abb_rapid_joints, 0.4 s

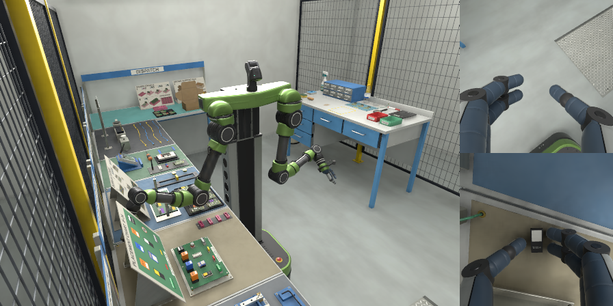R joints 80 23 96 8 -81 168, 196 -776 879, -1 1 -100, -40 92 1, 27, tips 0 -23 146, 12 22 147, -12 22 146. L joints 99 -17 123 52 -108 44, 168 552 809, 34 51 -79, 78 -62 -6, 35, tips 0 26 146, 12 -25 147, -12 -25 146. Torso joints 556. Base. Camera 1425 -790 1866, -82 37 -43, 43 90 -5
T_ROB_R: MoveAbsJ [79.7,23.3,96.1,8.4,-81.0,168.4], vmax, fine, tool0;
T_ROB_R: g_MoveTo 27.0;
T_ROB_R: Set_thumb [0.0,-22.5,145.5];
T_ROB_R: Set_index [11.5,21.7,146.7];
T_ROB_R: Set_middle [-11.5,21.5,146.3];
T_ROB_L: MoveAbsJ [99.2,-16.8,123.5,52.1,-108.1,44.3], vmax, fine, tool0;
T_ROB_L: g_MoveTo 34.6;
T_ROB_L: Set_thumb [0.0,26.4,145.6];
T_ROB_L: Set_index [11.5,-25.3,146.6];
T_ROB_L: Set_middle [-11.5,-25.3,146.3];
Set_torso [555.9];
Set_base [0.0,0.0,0.0];

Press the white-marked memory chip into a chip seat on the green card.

T_ROB_R: MoveAbsJ [79.7,23.3,96.0,8.3,-80.9,168.4], vmax, fine, tool0;
T_ROB_R: g_MoveTo 17.2;
T_ROB_R: Set_thumb [0.0,-17.4,145.5];
T_ROB_R: Set_index [11.5,16.7,146.7];
T_ROB_R: Set_middle [-11.5,17.6,146.3];
T_ROB_L: g_MoveTo 34.9;
T_ROB_L: Set_thumb [0.0,26.4,145.0];
T_ROB_L: Set_index [11.5,-25.8,146.3];
T_ROB_L: Set_middle [-11.5,-25.4,146.1];
